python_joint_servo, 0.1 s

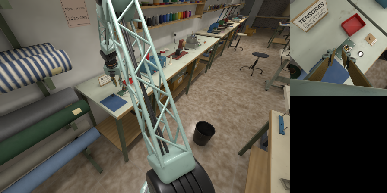R joints 27 42 98 -22 23 -134, 813 -453 992, 20 -27 -94, -81 -59 0, 29. Torso joints 165. Camera 33 142 1607, 48 -61 -62, -79 -62 0
arm.servo_j([0.468, 0.734, 1.719, -0.389, 0.408, -2.332])
arm.gripper.move(0.029)
torso.move(0.165)

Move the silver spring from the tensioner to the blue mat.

arm.servo_j([0.476, 0.716, 1.768, -0.702, 0.339, -2.013])
